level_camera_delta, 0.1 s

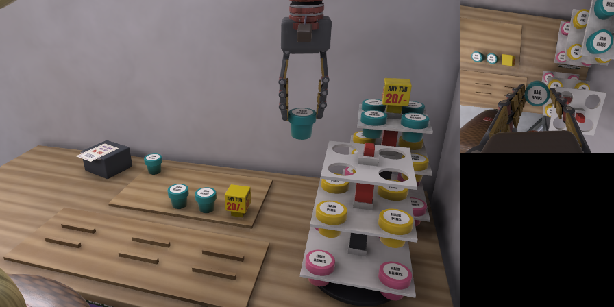R 140 275 780, 0 100 1, 99 0 -15, 56. Base. Camera 618, -2 43 90, 100 4 0

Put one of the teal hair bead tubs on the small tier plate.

R533481459499500500496 B500500500
